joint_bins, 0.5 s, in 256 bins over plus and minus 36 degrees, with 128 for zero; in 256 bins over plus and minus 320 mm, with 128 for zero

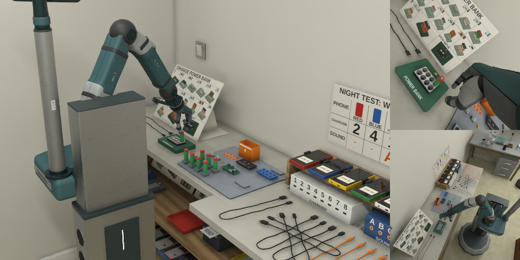R joints 74 24 122 -2 0, 213 -486 109, 0 2 -100, 27 -96 -2, 13, tips 15 27 124, 16 67 125, 6 43 74. Torso joints 665. Base. Camera -1553 620 960, 77 -51 -38, -55 -83 0

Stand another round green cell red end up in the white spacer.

168 101 175 103 127 34 128 128 128 128 128 128 128 128 128 128 128 128 128
